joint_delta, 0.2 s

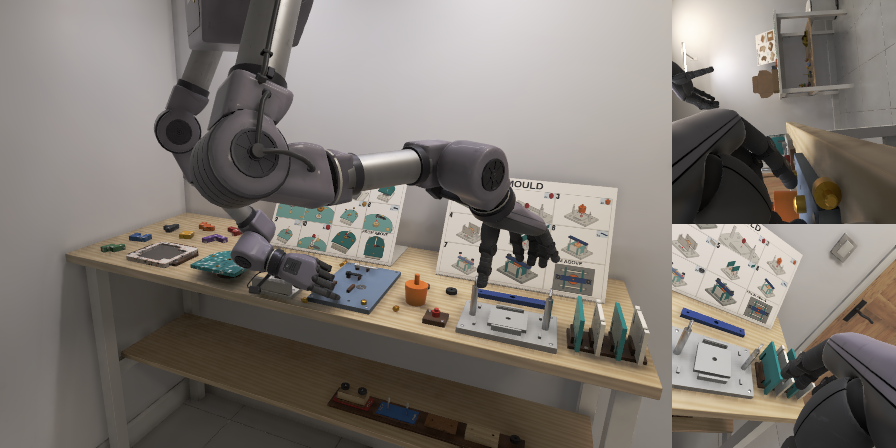R joints -28 24 122 24 -47 -3, 359 -321 221, 13 3 -99, 96 26 14, 96, tips 15 -12 123, 26 105 124, 5 106 125, -16 106 122, -40 102 103. L joints -31 -1 72 125 -44 154, 208 75 28, 86 2 -51, -15 96 -22, 15, tips 15 -24 124, 22 -65 125, 5 -44 73, -11 -40 65, -27 -38 59. Torso joints 790. Base. Camera -177 -902 511, 36 89 -28, 93 -37 2

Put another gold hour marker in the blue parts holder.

Rt500500500r500500500l500500500 L499500502499500501499t500499501i499499500m500500501r500500500l500500500
